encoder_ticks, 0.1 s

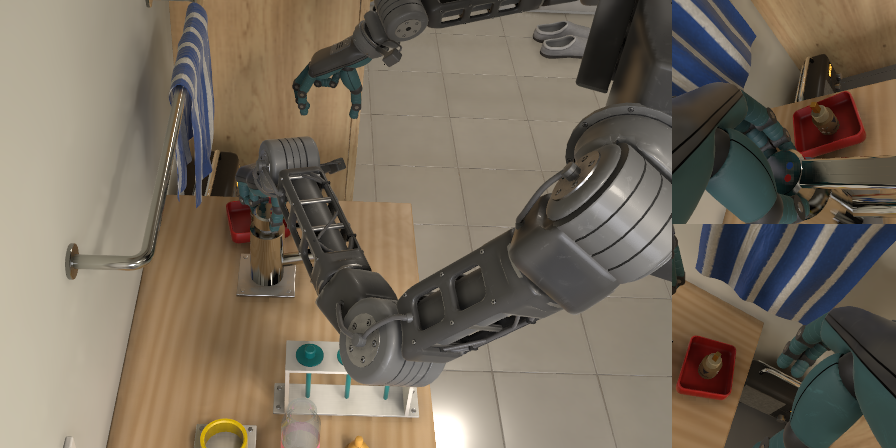R joints 34 60 -53 108 43 -53 33, 537 -266 233, 0 0 -100, 96 27 0, 70, tips 15 4 125, 24 89 125, 6 89 125, -10 40 66. L joints 31 7 -51 78 21 -57 11, 552 -57 147, 0 0 -100, -80 61 0, 36, tips 16 -20 124, 24 -71 125, 7 -71 125, -10 -43 56. Torso joints 701. Base. Camera 60 919 1155, 26 -68 -68, -91 -40 5
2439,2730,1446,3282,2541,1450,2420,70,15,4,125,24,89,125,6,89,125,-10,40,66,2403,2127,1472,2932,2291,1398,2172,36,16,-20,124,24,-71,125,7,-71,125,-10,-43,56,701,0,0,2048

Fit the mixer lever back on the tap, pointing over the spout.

2439,2731,1446,3283,2541,1450,2420,70,15,4,125,24,89,125,6,89,125,-10,40,66,2399,2126,1471,2926,2291,1405,2171,21,17,-29,122,23,-66,124,7,-67,124,-10,-42,56,701,0,0,2048
